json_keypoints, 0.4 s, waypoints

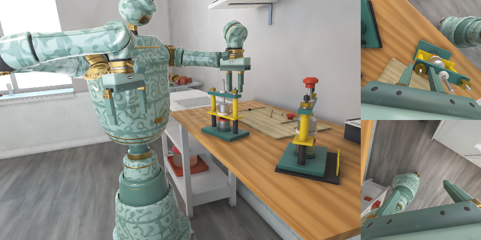R 326 -335 1080, 1 0 -100, 0 -100 0, 110. L 485 90 1087, 0 0 -100, -97 25 0, 38. Base. Camera 811 -785 1241, -54 79 -28, 83 55 -7
{"right": {"points": [325.2, -335.4, 1200.4, 326.3, -269.9, 1080.6, 326.4, -399.9, 1080.1]}, "left": {"points": [485.1, 89.7, 1207.1, 456.7, 96.9, 1087.1, 512.9, 82.2, 1087.0]}, "base": [0.0, 0.0, 0.000]}

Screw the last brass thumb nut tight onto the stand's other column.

{"right": {"points": [325.4, -335.2, 1200.4, 326.4, -269.7, 1080.7, 326.5, -399.7, 1080.2]}, "left": {"points": [485.0, 90.1, 1206.7, 456.4, 85.7, 1086.6, 514.0, 93.6, 1086.7]}, "base": [0.0, -0.1, 0.000]}
